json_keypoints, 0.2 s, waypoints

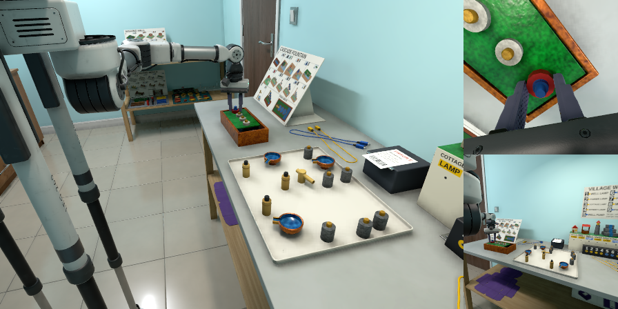R 716 360 870, 0 0 -100, -84 54 0, 32. Base. Camera 315 -689 1262, 29 83 -48, 93 -35 -4
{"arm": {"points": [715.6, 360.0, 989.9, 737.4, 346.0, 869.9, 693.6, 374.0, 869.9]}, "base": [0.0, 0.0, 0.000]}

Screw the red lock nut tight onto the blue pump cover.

{"arm": {"points": [715.7, 359.9, 989.9, 731.8, 348.3, 869.9, 699.3, 371.5, 869.9]}, "base": [-0.5, -0.3, 0.000]}
